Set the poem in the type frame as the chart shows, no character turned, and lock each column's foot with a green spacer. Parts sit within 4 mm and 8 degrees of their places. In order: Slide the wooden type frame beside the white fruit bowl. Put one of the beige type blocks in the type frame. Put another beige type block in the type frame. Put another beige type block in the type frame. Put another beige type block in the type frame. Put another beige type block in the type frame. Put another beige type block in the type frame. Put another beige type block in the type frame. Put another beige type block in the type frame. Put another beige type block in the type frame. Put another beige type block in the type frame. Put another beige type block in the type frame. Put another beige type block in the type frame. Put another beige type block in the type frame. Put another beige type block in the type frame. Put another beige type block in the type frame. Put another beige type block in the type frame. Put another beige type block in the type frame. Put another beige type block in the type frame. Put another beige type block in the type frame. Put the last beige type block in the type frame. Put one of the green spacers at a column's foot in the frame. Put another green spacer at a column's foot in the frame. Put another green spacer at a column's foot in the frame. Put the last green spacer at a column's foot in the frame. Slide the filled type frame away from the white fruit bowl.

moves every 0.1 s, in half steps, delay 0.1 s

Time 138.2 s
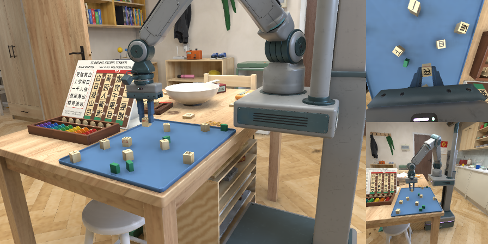C516 R473566477500600499407500537023e534447465

R584500603
R579500605
R572500611
R567500614501498498500e506476566
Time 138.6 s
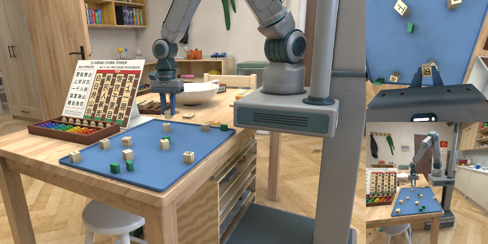C516 R491566499500600500407500536023e539437477

R557500619e501484568
R544500625e495490573
R530498628e487498576
R516500631500498500500e482506574
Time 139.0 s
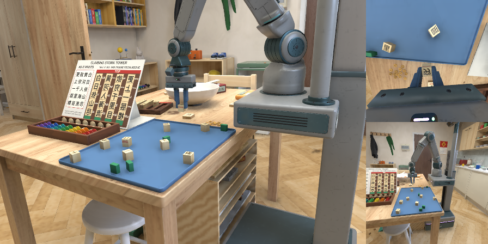C516 R501566524500600500406500535023e539433493

R497500631e474516571
R481500629
R463498625
R450500620502498501500
